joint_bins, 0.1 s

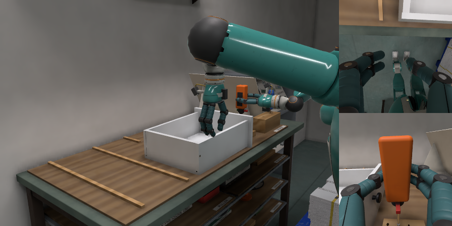R joints 98 81 -118 116 143 63 50, 614 -319 198, 100 8 -1, 8 -100 -1, 35, tips 0 -24 145, 12 28 146, -12 28 146. L joints 117 66 -91 109 -72 78 -27, 456 154 196, 1 -4 -100, -2 -100 4, 40, tips 0 29 145, 12 -27 146, -12 -28 146. Torso joints 453. Base. Camera -52 955 480, 64 -73 -24, -76 -65 -3

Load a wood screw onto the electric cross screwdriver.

129 129 128 129 129 127 127 41 128 128 128 128 128 128 128 128 128 128 128 128 128 128 128 128 81 128 128 128 128 128 128 128 128 128 128 128 128 128
